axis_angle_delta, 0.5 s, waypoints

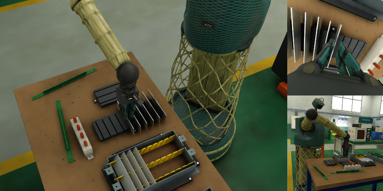R 693 -159 93, 5 -3 -100, 81 -58 6, 16. Base. Camera 1397 290 1166, -58 -30 -76, -46 89 0

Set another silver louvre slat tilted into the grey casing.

position: -1.1 -1.7 -1.0; rotation: 0.60 0.80 0.03 3.3
base: 0.0 0.0 0.0
